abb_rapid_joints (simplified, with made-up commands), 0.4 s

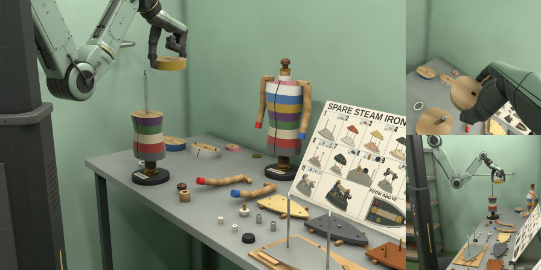R joints 33 18 120 -8 -101 16, 538 -300 385, 6 3 -100, 62 -78 1, 58, tips 20 4 149, 19 109 150, 8 54 75, -13 52 68. Torso joints 792. Base. Camera -1074 -469 598, 96 4 -27, 4 -100 -2
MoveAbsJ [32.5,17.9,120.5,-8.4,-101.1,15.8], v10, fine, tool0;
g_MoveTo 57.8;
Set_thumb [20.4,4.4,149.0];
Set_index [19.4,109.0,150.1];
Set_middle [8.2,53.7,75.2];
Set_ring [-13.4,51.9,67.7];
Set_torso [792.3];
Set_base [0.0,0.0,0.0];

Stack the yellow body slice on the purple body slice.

MoveAbsJ [31.5,17.4,123.2,-8.5,-103.9,15.3], v50, fine, tool0;
g_MoveTo 42.8;
Set_thumb [21.4,22.5,148.9];
Set_index [20.4,91.6,150.4];
Set_middle [8.2,53.7,75.1];
Set_ring [-13.4,52.0,67.7];
Set_base [-0.1,0.0,0.0];
